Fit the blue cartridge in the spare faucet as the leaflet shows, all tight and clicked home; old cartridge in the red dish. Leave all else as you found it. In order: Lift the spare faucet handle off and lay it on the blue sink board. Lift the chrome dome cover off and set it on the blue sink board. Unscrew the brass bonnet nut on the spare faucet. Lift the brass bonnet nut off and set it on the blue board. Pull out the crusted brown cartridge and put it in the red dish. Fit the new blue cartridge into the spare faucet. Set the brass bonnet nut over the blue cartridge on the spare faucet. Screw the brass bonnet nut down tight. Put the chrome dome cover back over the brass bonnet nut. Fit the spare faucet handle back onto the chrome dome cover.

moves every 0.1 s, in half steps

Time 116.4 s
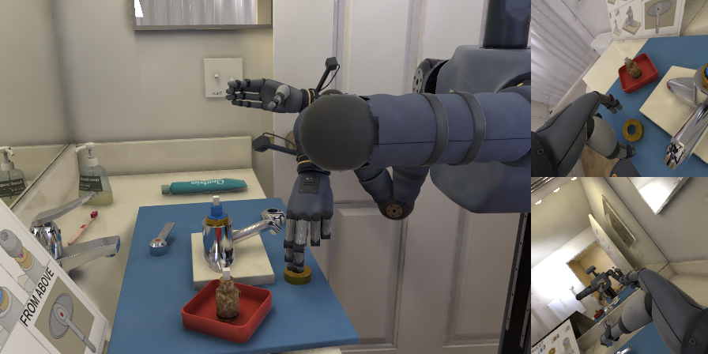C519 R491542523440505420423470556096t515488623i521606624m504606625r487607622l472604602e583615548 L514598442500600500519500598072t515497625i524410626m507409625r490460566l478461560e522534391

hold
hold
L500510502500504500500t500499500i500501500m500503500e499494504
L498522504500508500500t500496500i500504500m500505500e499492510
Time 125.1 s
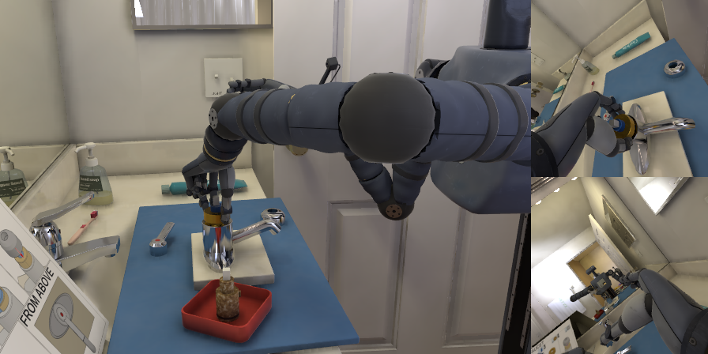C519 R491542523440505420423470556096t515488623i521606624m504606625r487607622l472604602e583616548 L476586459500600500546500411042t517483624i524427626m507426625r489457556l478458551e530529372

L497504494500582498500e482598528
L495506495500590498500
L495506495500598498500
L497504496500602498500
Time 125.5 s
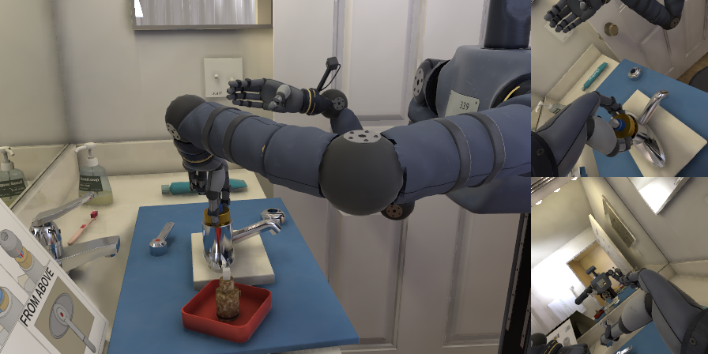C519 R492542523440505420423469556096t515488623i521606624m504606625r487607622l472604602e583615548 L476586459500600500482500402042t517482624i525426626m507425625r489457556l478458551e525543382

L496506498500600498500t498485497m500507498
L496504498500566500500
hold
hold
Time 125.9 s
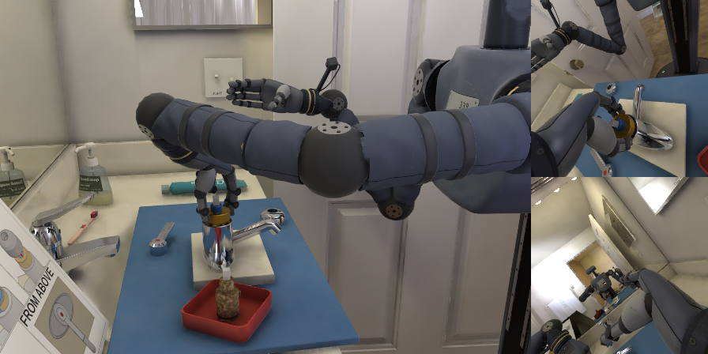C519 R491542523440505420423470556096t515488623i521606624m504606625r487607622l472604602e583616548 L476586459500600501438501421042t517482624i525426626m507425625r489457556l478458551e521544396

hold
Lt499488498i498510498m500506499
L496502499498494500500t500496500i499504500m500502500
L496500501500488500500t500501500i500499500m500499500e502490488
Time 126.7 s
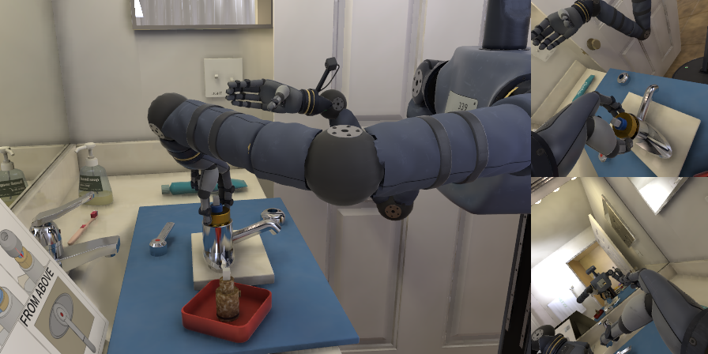C519 R491542523440505420423470556096t515488623i521606624m504606625r487607622l472604602e583616548 L475586459500600499474499403049t516486624i525422626m507421625r489457556l478458551e524543385

L502500498502398498500t499503500i499494499m499496500r500502506l501502506e535480420
L502498500502408500500r500502504l500502504
L502498502502416500500r500501507l501502504
L502498502500420500500i500501500l501501504
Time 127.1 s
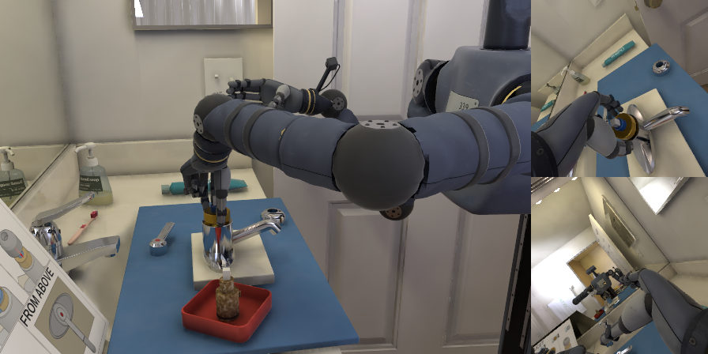C519 R491542523440505420423470556096t515488623i521606624m504606625r487607622l472604602e583616548 L476586459500600500542500409057t515489624i524416625m506417625r490459561l478461555e530537372

L502500500500422500500r500501505
L500500500500422500500r500500502e497484506
L500500500500416500500l500500501
L500498502500410500500
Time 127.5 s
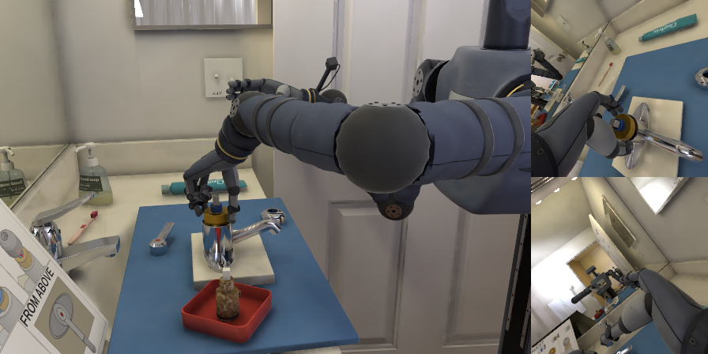C519 R491542523440505420423470556096t515488623i521606624m504606625r487607622l472604602e583616548 L476586459501600500586499449057t515489624i524417625m506417625r490460566l479461559e529533373

L500498502500404500500
L500500502500400500500e469488571
L498500500498398500500
L500500500498396500500e470494593
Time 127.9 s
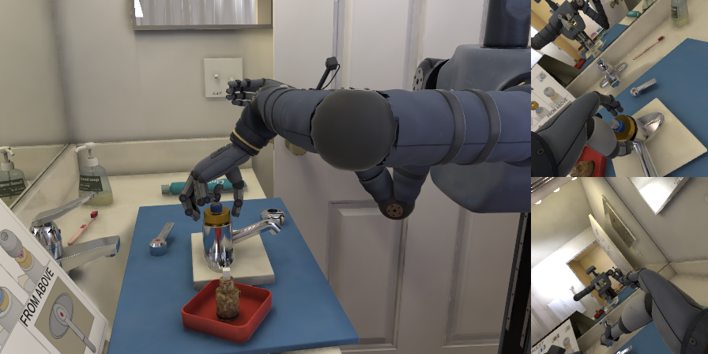C519 R491542523440505420423469556096t515488623i521606624m504606625r487607622l472604602e584615548 L476586459500600501598500519057t515489624i524417625m506417625r490459566l478461559e523531386

L502502500498396498500
L500500500496398498500e482494594
L502502500496398498500e489468597
L502500500496396498500e499446599
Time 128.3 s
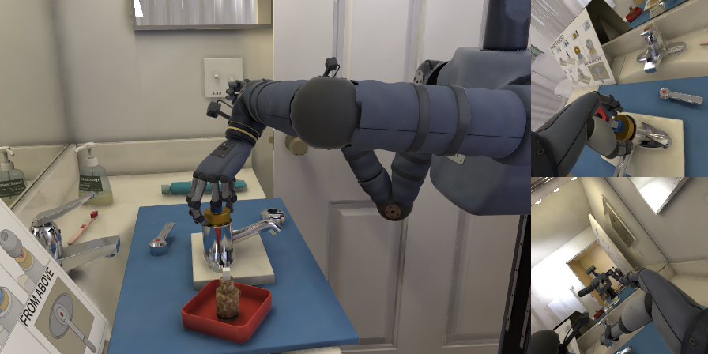C519 R491542523440505420423470556096t515488623i521606624m504606625r487607622l472604602e583616548 L476586459500600501558499582057t515489624i524417625m506417625r490459566l478461559e519528405

L502498500498396498500e502466591
L500496500500398500500
L500500500500424500500
L500502500500466500500
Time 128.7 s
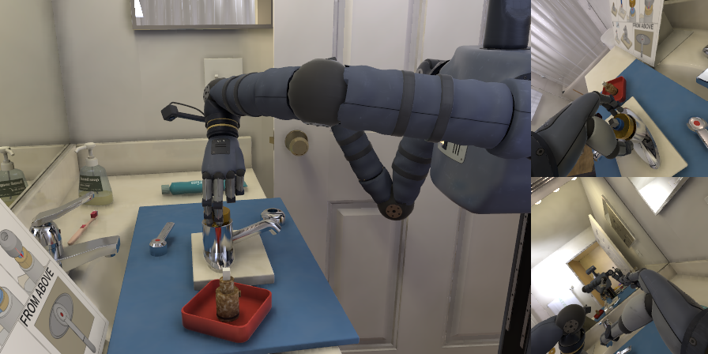C519 R491542523440505420423470556096t515488623i521606624m504606625r487607622l472604602e583616548 L476586459500600501491500600057t515489624i524417625m506417625r490459566l478461559e519527421

hold
hold
Lt500499500i500501500
Lt500495500i500505500m500505500
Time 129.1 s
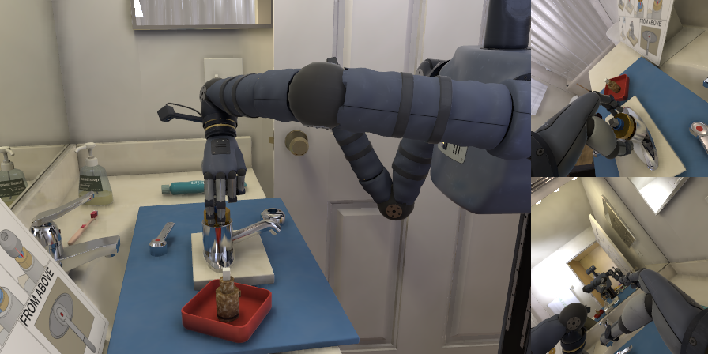C519 R491542523440505420423470556096t515488623i521606624m504606625r487607622l472604602e583616548 L476586459500600500488500599057t515489624i524417625m506417625r490459566l478461559e519527421

L500500498i500505500
L502500498500502498500t500495500i500505500
Lt500496500i500505500m500504500
L502500500500502500500t500496500i500505500m500504500
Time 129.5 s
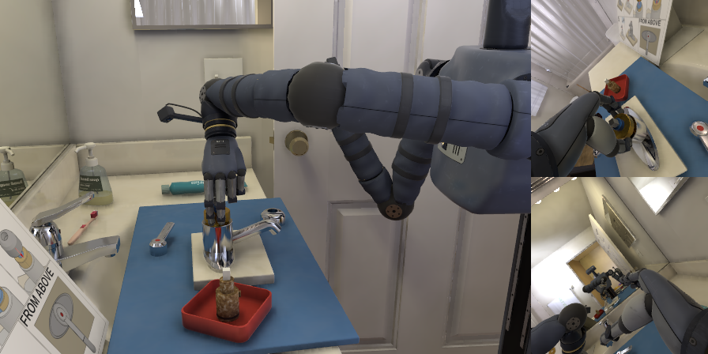C519 R491542523440505420423470556096t515488623i521606624m504606625r487607622l472604602e583616548 L476586459501600501489500599046t515484624i524423625m506422625r490459566l478461559e519527421

L500500502500504500500t500496500i499500500m500499500
L500500502500506500500i499501500m500501500
L500500502500510500500t500491498i499505499m500504499r500500498l501499498
L500500500500522500500t500486497i500509498m500508498r500500497
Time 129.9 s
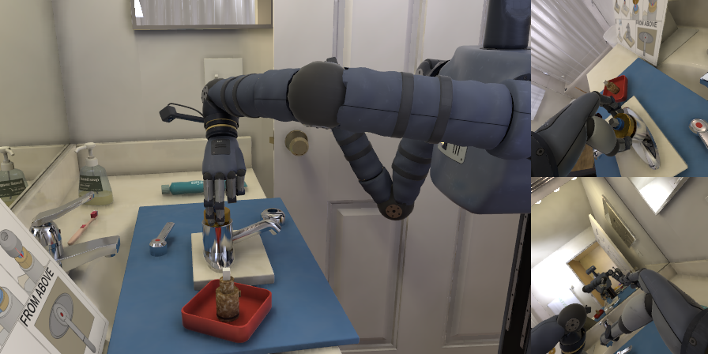C519 R491542523440505420423470556096t515488623i521606624m504606625r487607622l472604602e583616548 L476586459501600500493500600044t516482624i523423625m506422625r490459565l479461559e519527421

L500500500500540502500m500508498l501499497e503474476
L500498500500568502500t500486498i499510499m500509498r500500497e507450463
L500498500500594500500i499509499r500500497l500500498e509446443
L500500498500608500500l500500498
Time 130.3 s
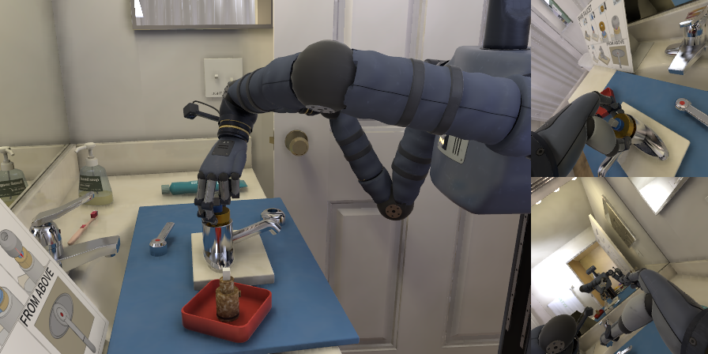C519 R491542523440505420423470556096t515488623i521606624m504606625r487607622l472604602e583616548 L476586459500600500541500591042t515481624i523425625m506424625r490459562l479460556e520519413

L500500498500610500500r500500497l500500498
L500500500500610500500
L498500500500610500500t501484497m500507499r500499497l500499498
L498500498502608500500e524506404
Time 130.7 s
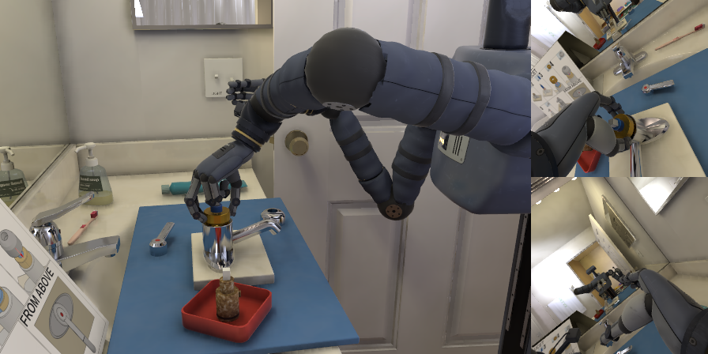C519 R491542523440505420423470556096t515488623i521606624m504606625r487607622l472604602e583616548 L476586459501600500595500531042t515482624i524426625m506425625r490459559l478460553e524516393

L498500498502606500500
L498500498502600500500r500499498l500499499
L498500500502592500500e524516441
L498500500502584500500
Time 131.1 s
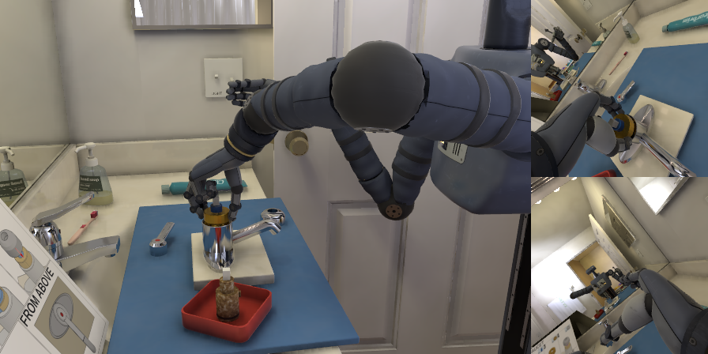C519 R491542523440505420423470556096t515488623i521606624m504606625r487607622l472604602e583616548 L476586459500600500590499457042t515482624i524426625m506425625r490458556l478459552e530519377

L496500499502576500500
L496500499502572498500
L496500499500572498500
L496500501500574500500e490576501
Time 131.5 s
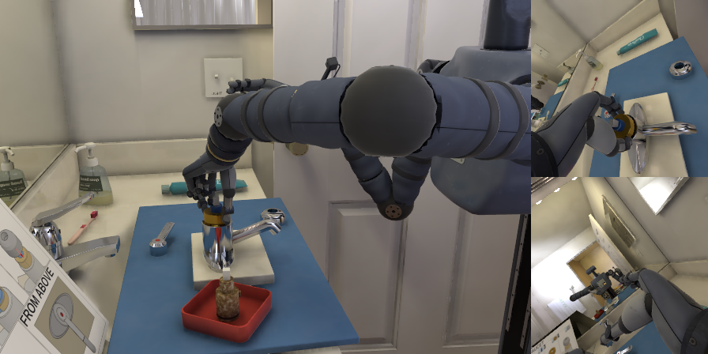C519 R491542523440505420423469556096t515488623i521606624m504606625r487607622l472604602e583616548 L476586459500600499554499416042t516483624i524426625m506425625r490458556l478459551e531525372

L496500501502574500500e484598512
Re504498499 L496500499502582498500e479594536
L496500499500594498500
L498500500500604498500t497484497i499507499r500499499l500500499
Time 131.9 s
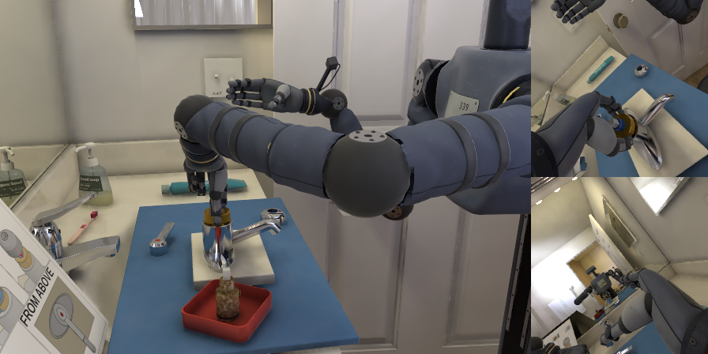C519 R491542523440505420423469556096t515488623i521606624m504606625r487607622l472604602e583615548 L476586459499600500494500400042t518482624i524425625m507425625r490458556l478459551e526543379

L498500502500608498500
L498500502501590496500
L498500502501548496500
hold
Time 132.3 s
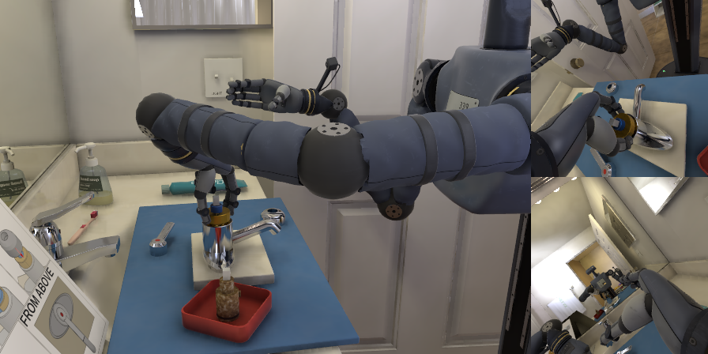C519 R491542523440505420423470556096t515488623i521606624m504606625r487607622l472604602e583616548 L476586459500600501438501421042t518482624i524425625m507425625r490457555l478459550e521544396

Lt496484497
hold
L498500500500500500500
hold
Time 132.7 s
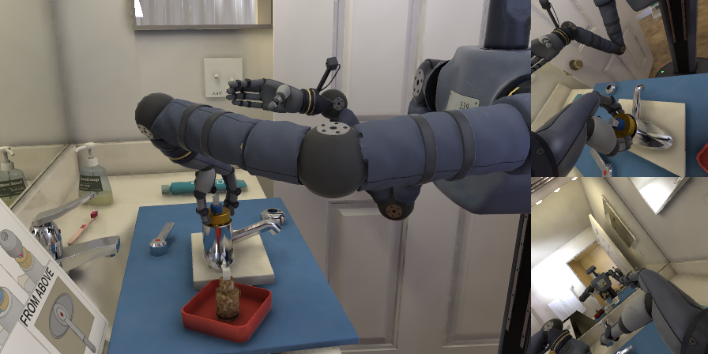C519 R491542523440505420423470556096t515488623i521606624m504606625r487607622l472604602e583616548 L476586459500600501438500422042t517481624i524424625m507424625r490457555l478459550e520544396

hold
Lt496485497m499508498
Lt497490498i500506499m500505498
L498500504498496498500t500498500i500501500m500501500
L498500504498492498500t500501500i500499500m500499500
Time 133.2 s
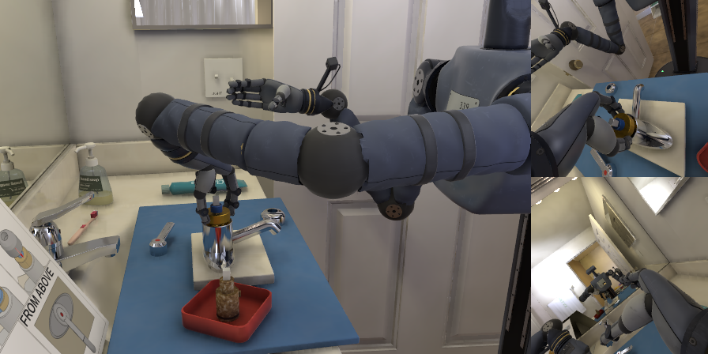C519 R491542523440505420423469556096t515488623i521606624m504606625r487607622l472604602e583616548 L476586459500600500438500421043t516482624i525424625m507423625r490457555l478459550e520544396

L499500504500486498500t500502500i499498500m500498500
L500500502500470498500t499503500i499497500m500496500
L500500500498438498500t499505500i500495500m500495500r500501501l500500501
L502500498498410500500t499506500i500495500m500495500r500502504l501501503e527500413
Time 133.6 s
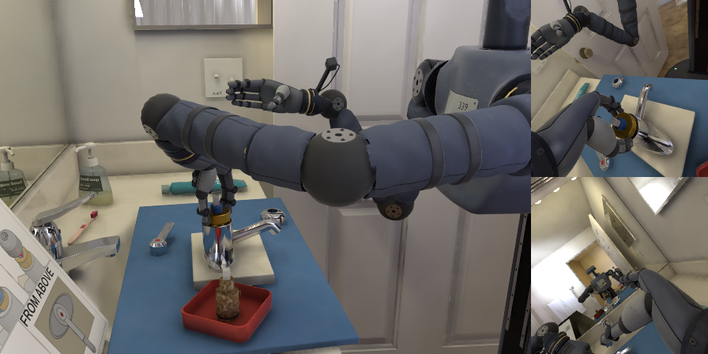C519 R491542523440505420423470556096t515488623i521606624m504606625r487607622l472604602e583616548 L475586459500600499460500408051t516486624i524420626m507420625r490457555l478459551e522545389

L502500498500398500500t499504500m500497500r500503505l501503504
L502498500502400500500m500499500r500501506l501501504
L502498502502408500500l500501503e525470445
L502500502502414500500r500500503l500500502
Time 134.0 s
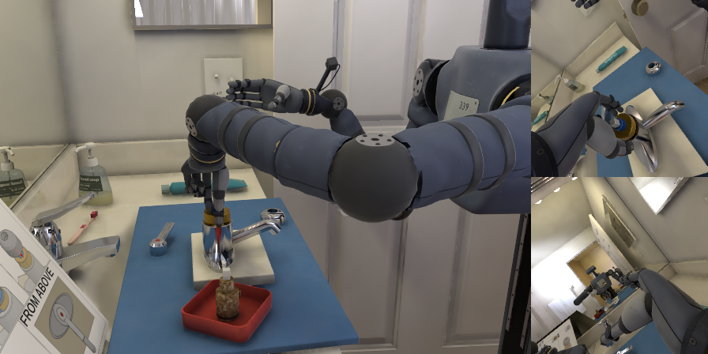C519 R491542523440505420423470556096t515488623i521606624m504606625r487607622l472604602e583616548 L476586459500600499531499405058t516490624i524417626m507417625r490459562l478460555e529541373

L502500500500418500500r500500502l500500502
Re500498500 L502498500500418500500r500500502e503484494
L500498500500416500500r500500502l501500502
L500502500500410500500r500500502
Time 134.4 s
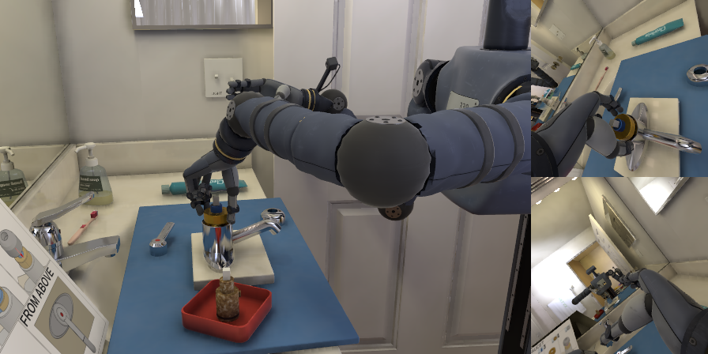C519 R491542523440505420423469556096t515488623i521606624m504606625r487607622l472604602e583616548 L476586459501600500581499441058t516490624i524417626m507417625r490460564l478461557e530537372

L500502502500404500500l500500502
L498500502500400500500e470490563
L498498500498398500500l500500501
L500498500498396500500e469492587
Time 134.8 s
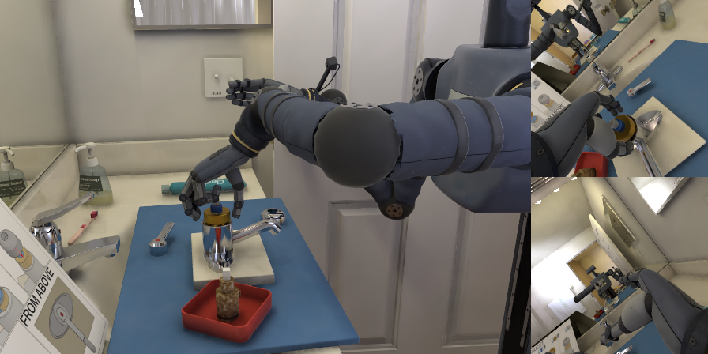C519 R491542523440505420423469556096t515488623i521606624m504606625r487607622l472604602e584615548 L476586459500600501600500510058t516490624i524417626m507417625r490460566l478461559e524535383

L502502500498396498500
L500502500498396498500e477486598
L502502500498398498500e486458595
L502498500496398498500e493442600
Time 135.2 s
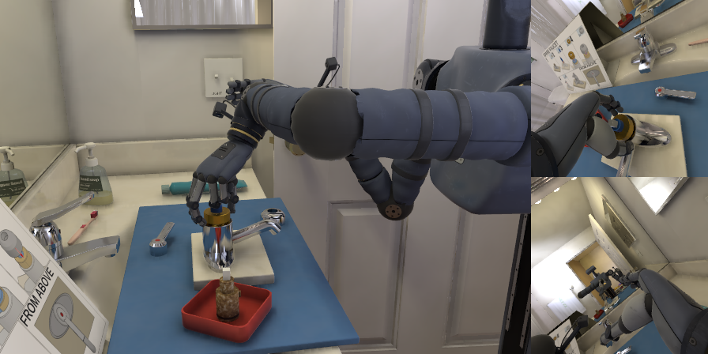C519 R491542523440505420423470556096t515488623i521606624m504606625r487607622l472604602e583616548 L476586459500600501565499576058t516490624i524417626m507417625r490460566l479461560e519531402

L502498500496396498500e502448597
L500498500498396500500
L500498500500408500500e502512563
L502500500500446498500
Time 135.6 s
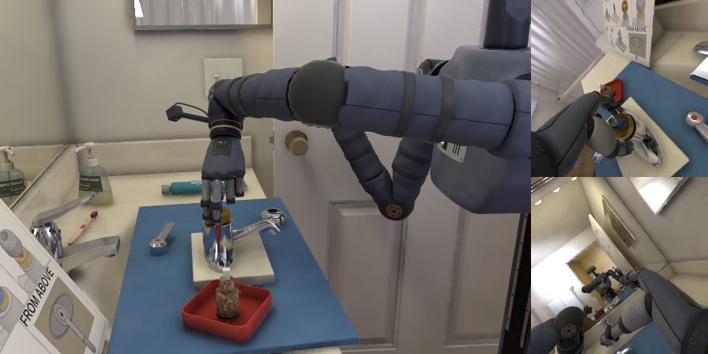C519 R491542523440505420423470556096t515488623i521606624m504606625r487607622l472604602e583616548 L476586459500600500496500600058t516490624i524417626m507417625r490460566l479461560e519527420

L500498500500482500500
hold
hold
Lt499495500i500505500m500505500
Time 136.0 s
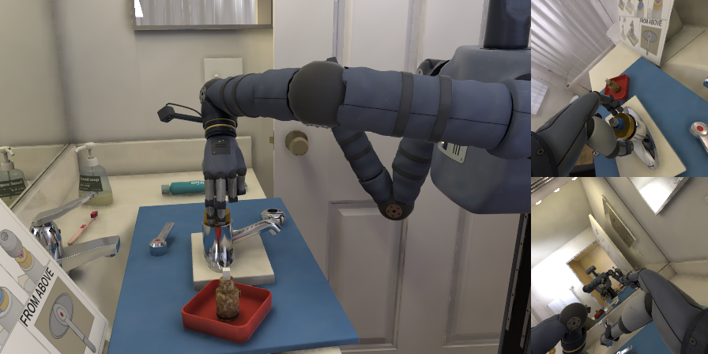C519 R491542523440505420423470556096t515488623i521606624m504606625r487607622l472604602e583616548 L476586459500600500488500599058t516490624i524417626m507417625r490460566l479461560e519527422

L500502498
L502500498500502500500t500495500i500505500m500505500
Lt500496500i500505500m500505500
L500500500500502500500t500496500i500505500m500505500
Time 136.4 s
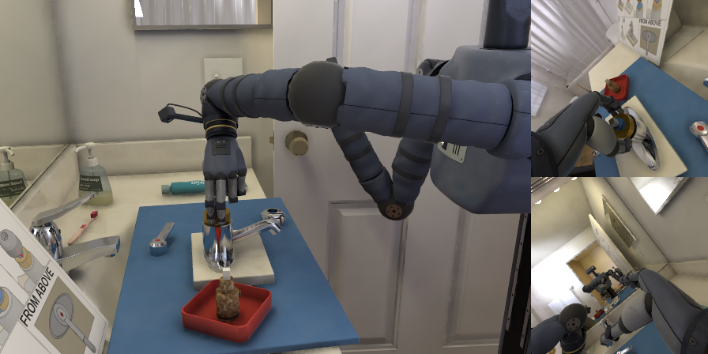C519 R491542523440505420423470556096t515488623i521606624m504606625r487607622l472604602e583616548 L476586459500600500489500599047t515484625i524423626m507422626r490460566l479461560e519527421

L500500502500504500500t500496500i500501500m500501500
L500500502500506500500t500498500i500502500m500502500
L500500502500512500500t501492499i499505499m500505499r500500499l500500499
L500500500500524500500t501487498i499509499m500509498r500500497l501500497
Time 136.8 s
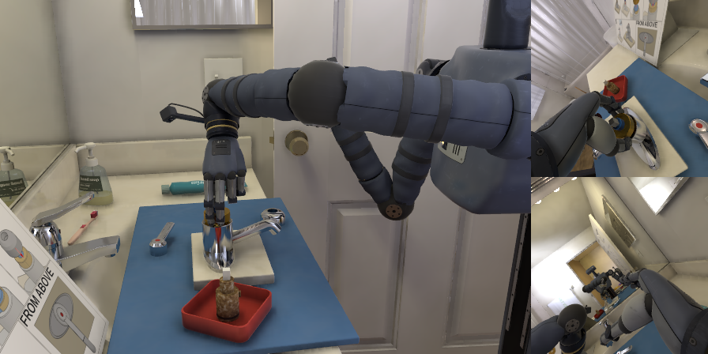C519 R491542523440505420423470556096t515488623i521606624m504606625r487607622l472604602e583616548 L476586459500600500494500600044t515483625i524423626m507423626r490460566l479461559e519526421

L500500500500538500500t501485497i499510498m499509497e501482480
L500500502500568500500t500484497i499511498m499510497r500500497e507454465
L500500502500596500500r500500497l501500498
L502500500500608500500l500500498
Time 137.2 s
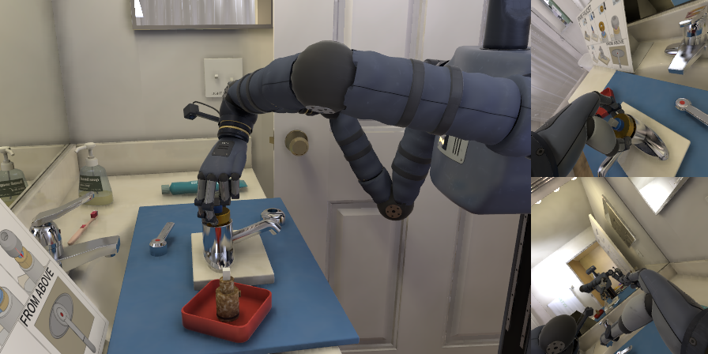C519 R491542523440505420423470556096t515488623i521606624m504606625r487607622l472604602e583616548 L476586459500600500541500591042t515482624i523425625m506424625r490460562l479461556e520519412

L500500500502608500500r500500497l500500498
L500500500502608500500r500500497l500500498
L500498500500610500500e523490402
L500500500500610500500i500508499m501509498r500499498l500499498
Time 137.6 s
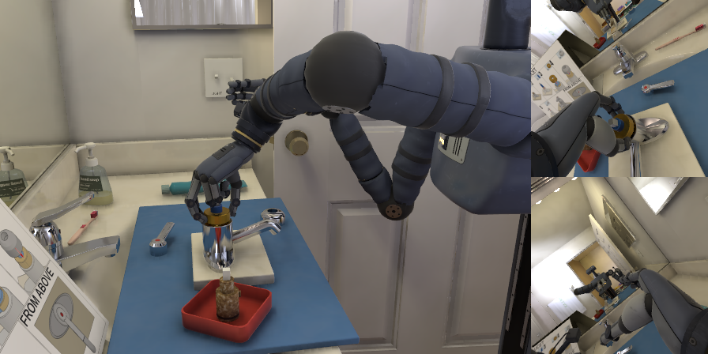C519 R491542523440505420423470556096t515488623i521606624m504606625r487607622l472604602e583616548 L476586459501600500595499531042t515482624i523426625m506425625r491460559l479461554e524516393

L500500500500608500500e528510411
L500500498502600500500
L500500500502592500500i499508499r499499498l500499499e524514441
L498500500502584500500
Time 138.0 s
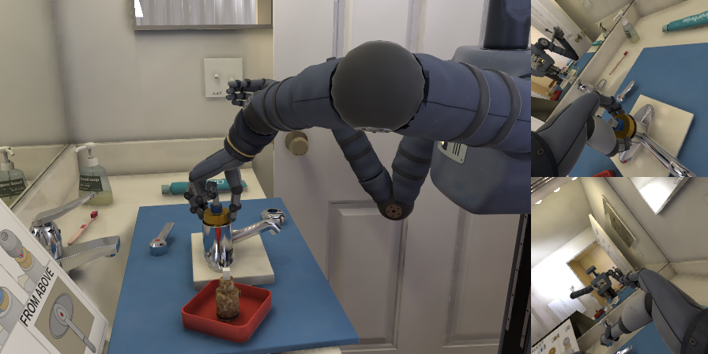C519 R491542523440505420423470556096t515488623i521606624m504606625r487607622l472604602e583616548 L476586459500600500590499457042t515482624i524426625m507425625r490459557l479459552e529519377

L498500500502576500500
L498500500502570500500r500498499l500499499
L498500500500570500500
L498498502500572500500e490578499
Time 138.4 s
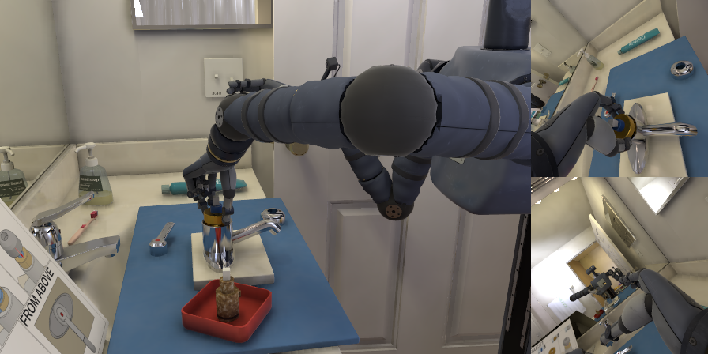C519 R491542523440505420423470556096t515488623i521606624m504606625r487607622l472604602e583616548 L476586459500600500555500416042t515483624i524426626m507425625r490457556l478458551e531525372

L498500502500576498500e484596512
L498500500500582498500e481592534
L498500500500594498500
L498500500500602498500
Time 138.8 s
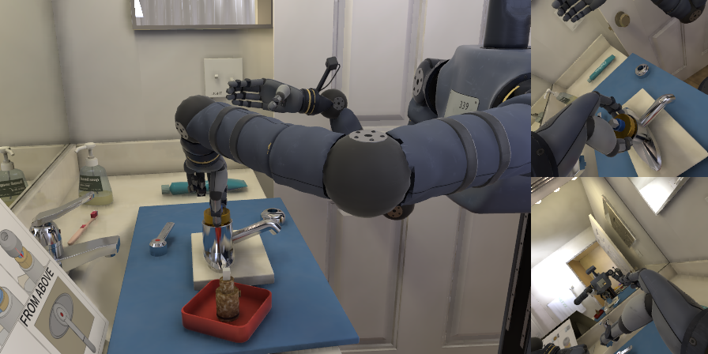C519 R491542523440505420423469556096t515488623i521606624m504606625r487607622l472604602e583615548 L476586459500600500496500400042t517483625i524426626m507426625r490457556l478458551e526543379

L498500502500608500500
L500500502502594498500
L500500502500552498500t497483497m499507498
hold
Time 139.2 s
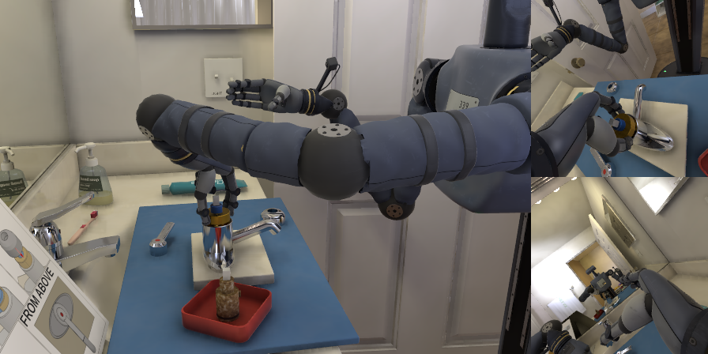C519 R491542523440505420423470556096t515488623i521606624m504606625r487607622l472604602e583615548 L476586459500600501439501421042t517483625i524425626m507426625r490457556l478458551e521544396

L500498500498504500500
hold
hold
L500500502498496498500t499490498i499505499m500505499
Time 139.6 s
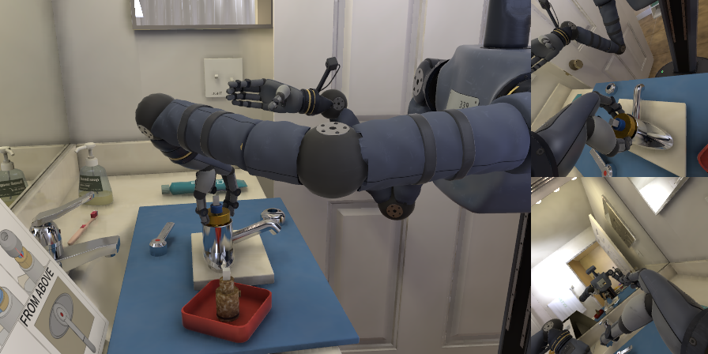C519 R491542523440505420423470556096t515488623i521606624m504606625r487607622l472604602e583615548 L476586459500600501438500422042t515482624i524425626m506425625r490457556l478458551e520544397

L500500502500494498500t500498500i500501500m500501500
L500498502500488500500t500501500i500499500m500499500
L500500502498476500500t500502500i500497500m500497500e505498474
L500500500498446500500t500503500i500496500m500496500
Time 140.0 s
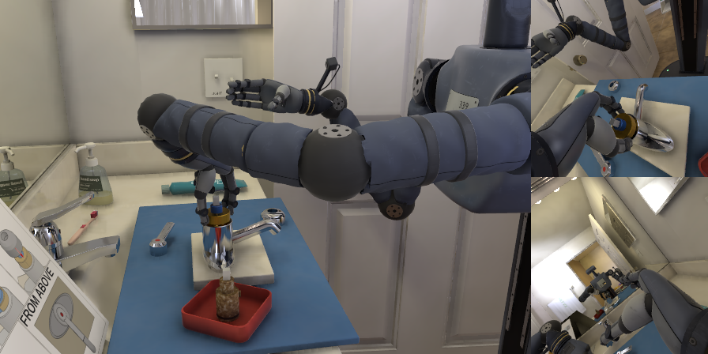C519 R491542523440505420423470556096t515488623i521606624m504606625r487607622l472604602e583615548 L476586459500600500446500416046t515485625i524424626m506424626r490457556l478458551e521544394

L502500498498414500500t500505500i500493500m500493500r500501501l500501501e527500413
L502500496500400500500t500505500r500501502
L502498498502398500500t500503500r500502506l501502505e532478421
L502498500502406500500r500501504l501501503
